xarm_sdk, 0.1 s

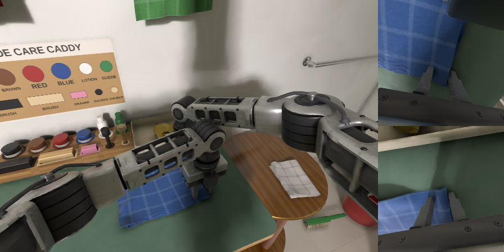R 545 -71 793, -1 3 -100, 26 -97 -3, 32. L 424 -104 794, -1 3 -100, 26 -97 -3, 33. Base. Head -10 37. Camera 124 -15 1264, 79 -14 -60, -17 -99 0
right.set_servo_cartesian([545.5, -70.8, 793.3, -178.0, -0.2, 15.0])
right.set_gripper_position(245)
left.set_servo_cartesian([423.6, -103.9, 793.7, -178.1, 0.2, 14.9])
left.set_gripper_position(253)
base.move(0.0, 0.0, 0.0)
head.move(-9.9, 36.9)

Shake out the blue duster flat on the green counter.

right.set_servo_cartesian([544.8, -69.6, 789.3, -177.8, 0.3, 15.0])
right.set_gripper_position(222)
left.set_servo_cartesian([424.0, -102.1, 789.7, -177.9, 0.2, 14.8])
left.set_gripper_position(231)
base.move(0.0, 0.1, 0.0)
